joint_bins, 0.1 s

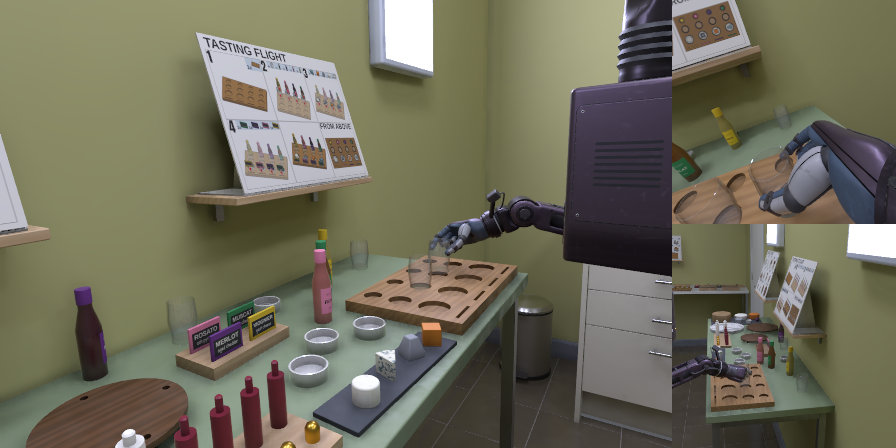R joints -2 52 -7 124 52 -40 71, 466 -174 935, 26 80 -53, 95 -31 0, 32, tips 12 5 105, 13 61 105, 5 38 53, -9 36 47, -19 36 42. Torso joints 656. Base. Camera -90 658 1178, 73 -67 -18, -68 -73 -4

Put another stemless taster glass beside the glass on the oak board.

129 128 127 126 129 129 127 53 128 128 128 128 128 128 128 128 128 128 128 128 128 128 128 128 128 128 128
